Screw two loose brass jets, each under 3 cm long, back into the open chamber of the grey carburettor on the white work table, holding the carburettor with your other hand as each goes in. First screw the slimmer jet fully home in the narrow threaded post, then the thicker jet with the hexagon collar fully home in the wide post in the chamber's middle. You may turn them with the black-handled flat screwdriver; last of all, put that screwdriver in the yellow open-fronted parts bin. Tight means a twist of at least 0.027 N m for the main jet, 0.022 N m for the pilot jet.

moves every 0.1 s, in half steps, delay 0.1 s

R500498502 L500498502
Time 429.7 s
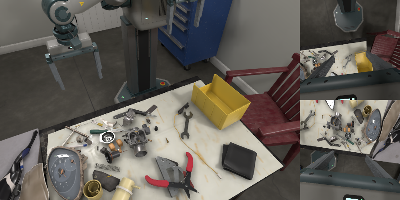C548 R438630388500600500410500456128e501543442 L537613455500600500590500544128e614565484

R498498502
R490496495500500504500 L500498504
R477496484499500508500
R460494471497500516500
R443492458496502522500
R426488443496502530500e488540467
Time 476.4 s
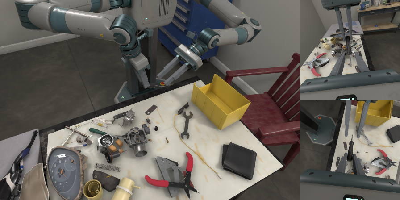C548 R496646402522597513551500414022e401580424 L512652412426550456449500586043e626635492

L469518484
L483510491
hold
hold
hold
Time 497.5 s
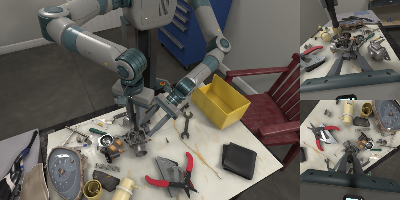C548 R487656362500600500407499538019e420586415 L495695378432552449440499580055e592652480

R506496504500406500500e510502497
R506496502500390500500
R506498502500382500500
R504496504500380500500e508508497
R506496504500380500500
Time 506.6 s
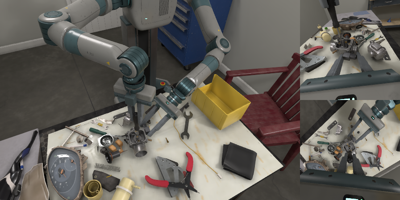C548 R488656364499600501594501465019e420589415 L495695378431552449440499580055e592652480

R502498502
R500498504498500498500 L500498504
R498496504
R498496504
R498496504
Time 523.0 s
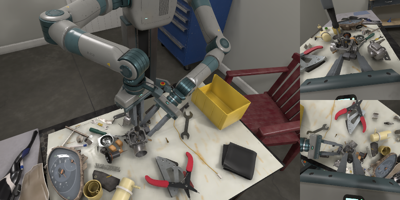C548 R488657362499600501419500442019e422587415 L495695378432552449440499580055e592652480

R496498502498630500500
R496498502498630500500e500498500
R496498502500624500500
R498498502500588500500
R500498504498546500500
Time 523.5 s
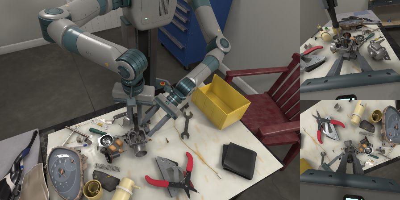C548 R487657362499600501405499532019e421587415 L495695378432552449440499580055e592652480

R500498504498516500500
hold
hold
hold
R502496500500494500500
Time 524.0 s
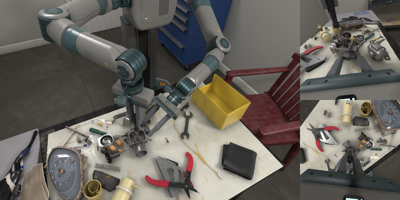C548 R487657362500600500410499543019e420587415 L495695378432552449440499580055e592652480

R502492500500484500500
R504492500500458500500e512496497
R504492502498432500500e510496497
R506494504498406500500e506500498
R506496504498390500500
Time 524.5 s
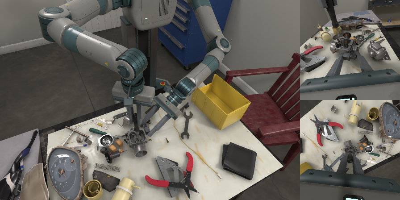C548 R488656362500600500400500510019e421586415 L495695378432552449440499580055e592652480

R506498504500382500500
R506498504500380500500
R506498504500378502500e510508497
R506496506500378502500
R504496506500378500500
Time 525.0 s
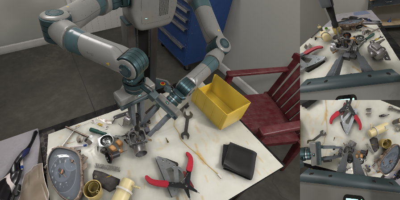C548 R489656362499600500430500429019e421588415 L495695378432552449440499580055e592652480

R503496508500378500500e504504498
R501498508500378500500e504504498
R502496506500378500500e506500498
R501496508500380500500
R501496508500380500500
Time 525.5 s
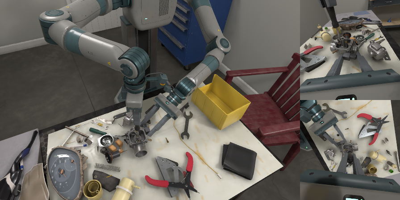C548 R489656363499600500512501401019e421588415 L495695378432552449440499580055e592652480

R499498508500378500500
R498498506500378500500e500506500
R496498506500378500500
R498496506500384500500
R498498506500418500500
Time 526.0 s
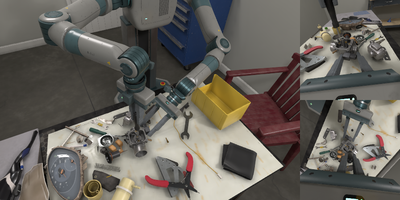C548 R489656364499600500585501448019e420590415 L495695378432552449440499580055e592652480

R500500504
R500500502500486500500
R502500502
hold
R504498502
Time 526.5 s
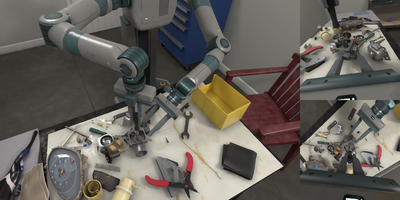C548 R488657364499600500594501465019e420590415 L495695378432552449440499580055e592652480

R506498502
hold
hold
R500498502
R498498504
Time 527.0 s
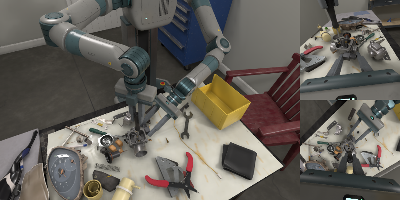C548 R489657364499600500594501465019e421590415 L495695378432552449440499580055e592652480

hold
R496498504
R496498504
R496498504
hold
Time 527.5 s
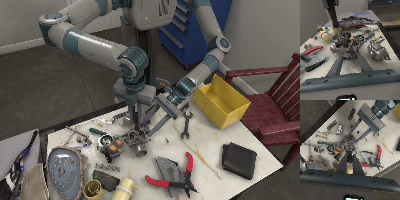C548 R488657364499600500594501465019e420591415 L495695378432552449440499580055e592652480

R500500504
R502500502
hold
R504498502
hold
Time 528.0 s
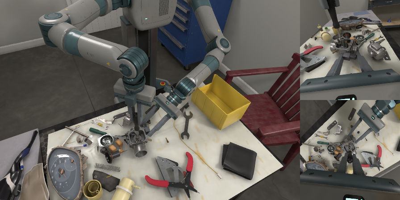C548 R488657364499600501594501465019e420591415 L495695378432552449440499580055e592652480

hold
R502498504498514500500
R502498504498534498500e504494498
R502498500500566498500
R504498500500592498500
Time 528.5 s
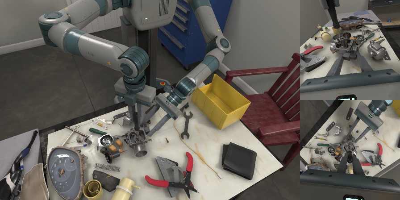C548 R488657364499600500586501449019e420590415 L495695378432552449440499580055e592652480

R506498498500610500500
R504500500498616500500e508500497
R504500498498618500500
R504500498498618500500
R502500496500618500500e510494499
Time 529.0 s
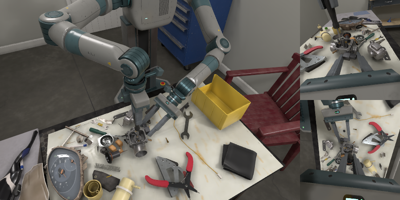C548 R489657364499600500520500402019e421589415 L495695378432552449440499580055e592652480

R502500496500616500500
R498500496500600498500
R498500500498580498500
R498500500498556498500
R500500502498538500500
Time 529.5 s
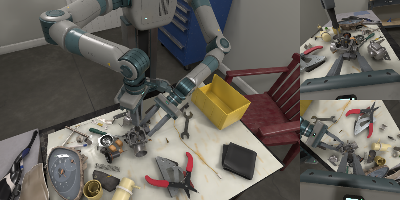C548 R489657363499600500453500412019e421588415 L495695378432552449440499580055e592652480

R502500500500526500500
R502500500500522500500
R502500500500520500500
R502500502498522500500
R500500502498534500500
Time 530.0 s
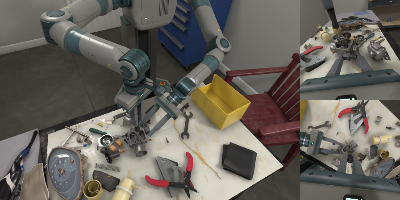C548 R489657363499600501437500422019e422588414 L495695378432552449440499580055e592652480

R498500502498546498500e500496500
R498500502498544498500
R498500502498534498500
R500500500500526500500
R500500500500522500500
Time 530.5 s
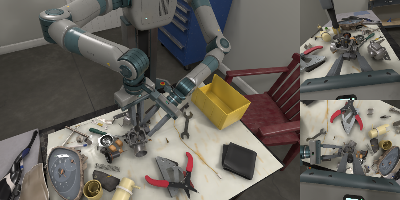C548 R489657362499600500419500442019e421588415 L495695378432552449440499580055e592652480

R500498502500496500500
hold
hold
hold
hold
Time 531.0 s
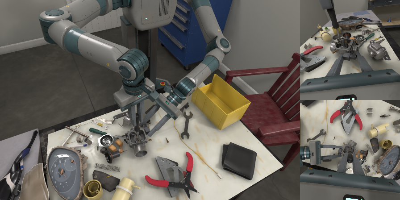C548 R488657362500600501419500441019e421588415 L495695378432552449440499580055e592652480

L500498502500500500526
hold
hold
hold
R502492502
R502476504
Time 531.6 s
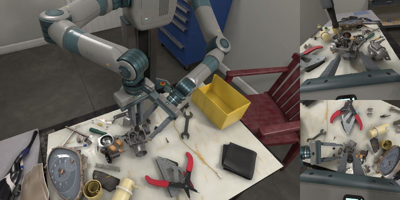C548 R488657362500600501420500441019e421588415 L495695378432552449440499580081e591652480

R502458506500502500500 L504494506
R501446516504512496500 L511484513
R504448530509522493500 L523470520
R505468548515538487500 L538454529
R506490561519548483500e463506511 L548438537
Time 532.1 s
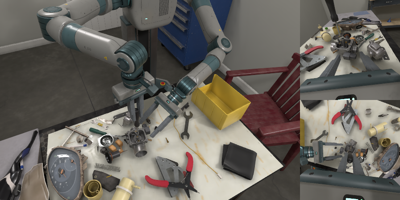C548 R489649365502600503415504447019e419585416 L497692379432552449440499580081e596651481

R505506567523554480500 L561426548
R507510567525556480500 L568416555
R505510567526556478500 L572412557
R505510567526558478500 L572412557
R505510567526558478500 L565418551
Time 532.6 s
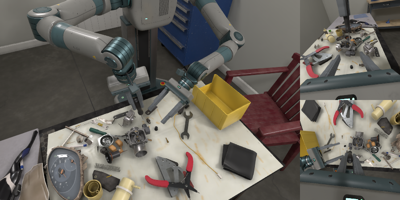C548 R490650378520597515403522487019e406589420 L510676389432552449440500580081e615644488

R506510565526556478500 L555432546
R508510565525556480500e431522537 L542448535
R508516565527556480500 L530462526
R507526569531554482500
R505542573537550483500
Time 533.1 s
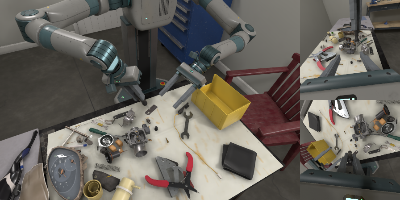C548 R491654392542589519412535532019e391595428 L520664397432552449440499580081e625639493

R505554577541548485500
R503564578545546485500
R505566579547544487500
R505568577547542487500
R505568577547542487500
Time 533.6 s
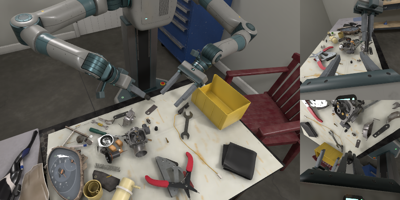C548 R492666408559576527434526570019e381603436 L521663397432552449440499580081e625639493

R503568574547542487500
R501564568543540487500
R500558558537534489500
R501552544527526492500e485518517
R502548530518518495500
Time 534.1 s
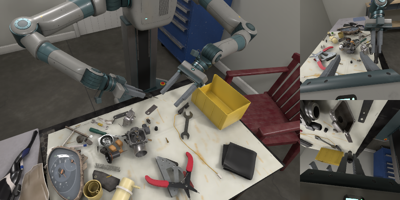C548 R492681422573561530459505591019e374610443 L521663397432552449440499580081e625639493

R503544516
R501538508
R500524504
hold
hold
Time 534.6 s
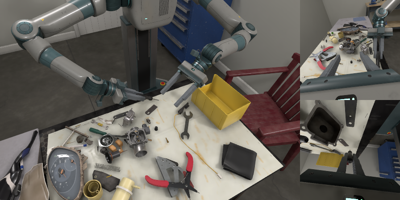C548 R493689425576558529464500593019e374612443 L521663397432552449440499580081e625639493

hold
R502496502
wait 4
L502498502
hold
hold
hold
R496512502500500498508
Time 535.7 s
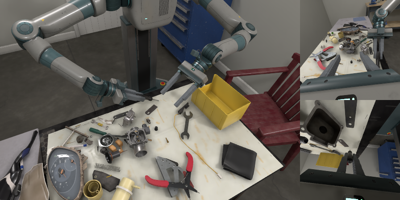C548 R493689425576558529464500593019e375612443 L521663397432552449440499580081e625639493

R494524500
R492536497
R492538497
R490540497
R490538499500502500508
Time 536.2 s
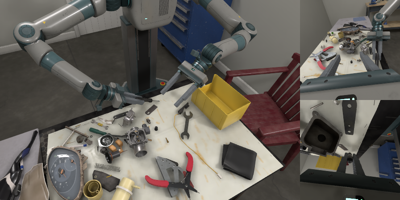C548 R491696424577557530464500593020e375615442 L521663397432552449440499580081e625639493

R490538499
R492532499
R494522500
hold
hold
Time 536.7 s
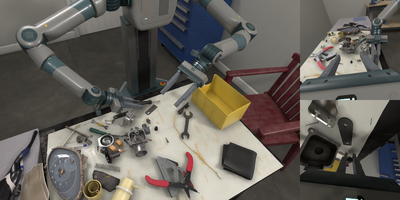C548 R489702423577557529465500593020e376618442 L521663397432552449440499580081e625639493

hold
R502496502500500502516
hold
hold
hold
hold
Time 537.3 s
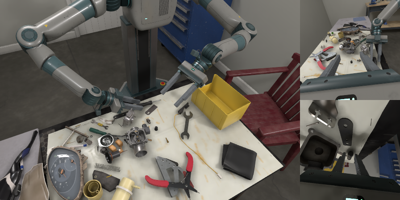C548 R489702423577557529465500594036e376618442 L521663397432552449440499580081e625639493

hold
R500478502496498500500
R500456502494496500500
R502422500490494501500
R504402496486488505484e490456503
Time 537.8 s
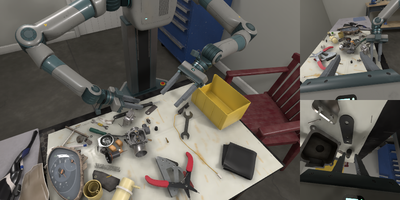C548 R489698423576558529463502593036e375615443 L521663397432552449440499580081e625639493

R515404479473478510500e511456483
R529422458463466515500e539462457
R542452439455458519500e563472436
R547472429453456519500e579476427
R547486425452454521500e591476424
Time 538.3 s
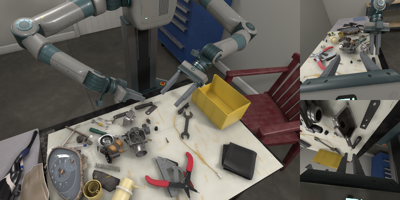C548 R494682416565571528444518581020e382607435 L521664397432552449440499580081e625639493

R547488425450454521500e595474428
R547488423450454521500e595474434
R549488423452452521500e596474440
R547488423458450521500e608472441
R547488423462446523500
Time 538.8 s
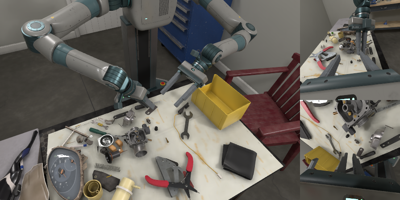C548 R504680399544587520418531547020e402602422 L521664397432552449440499580081e625639493

R547488425468446526500
R547486425470444528500
R547484425472442528500
R545486425472442528500
R543488429474444528500e634478475
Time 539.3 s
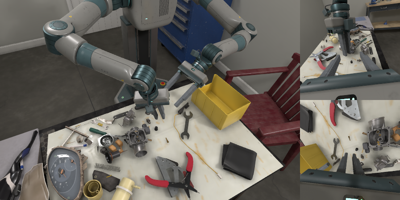C548 R514678382520597512402520502020e429596412 L521663397432552449440499580081e625639493

R541494431474448526500e625482483
R534516442478458523500e603496491
R525544458483470517500e583516494
R514568477489482509500
R507580488
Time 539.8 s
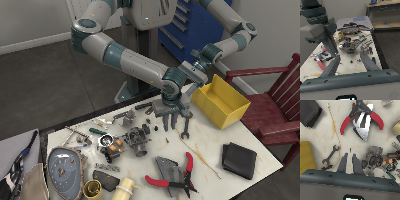C548 R522681369501600501405502469020e449596410 L521664397432552449440499580081e625639493

R502584498
R500582502
R500572502
R500556502
R502534502
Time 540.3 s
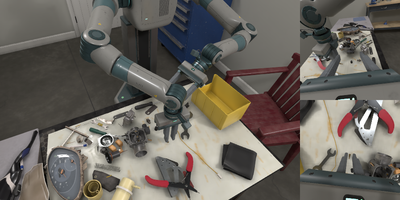C548 R522698368500600500406500466020e452606410 L521663397432552449440499580081e625639493

hold
hold
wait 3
R498498502
hold
hold
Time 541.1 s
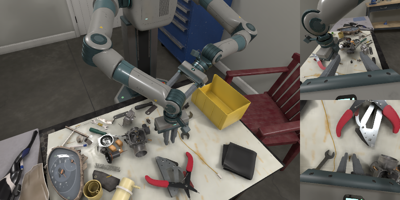C548 R522702368501600499406500466020e452607410 L521663397432552449440499580081e625639493

hold
R500504504500498500495
R498510504500498502500
R498514504e514508501
R498512504500498502500e514506501
